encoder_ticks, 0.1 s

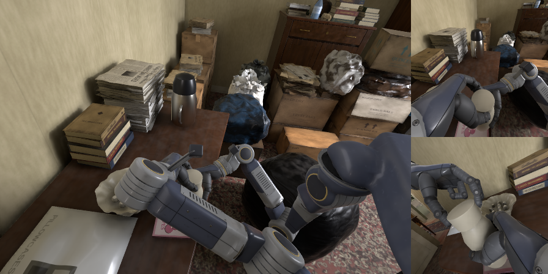R joints 70 14 -34 116 72 -87 26, 436 -211 139, 17 89 -42, 98 -19 1, 56, tips 15 12 124, 20 81 125, 4 85 125, -13 87 121, -28 86 109. L joints -55 80 49 58 -5 -108 -21, 439 -224 228, -50 -27 -82, -46 89 0, 51, tips 16 -13 124, 24 -80 125, 7 -79 125, -10 -43 56, -22 -42 51. Torso joints 439. Camera 394 149 676, 4 -79 -62, -99 -12 10
2845,2208,1656,3372,2871,1063,2340,56,15,12,124,20,81,125,4,85,125,-13,87,121,-28,86,109,1424,2961,2611,2709,1994,822,1812,51,16,-13,124,24,-80,125,7,-79,125,-10,-43,56,-22,-42,51,439

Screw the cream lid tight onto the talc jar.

2845,2215,1656,3371,2873,1061,2344,41,18,56,111,21,59,121,4,71,123,-12,81,121,-27,84,110,1471,2992,2605,2592,2021,807,1753,36,20,-58,109,21,-56,119,6,-56,118,-10,-43,56,-22,-42,51,439
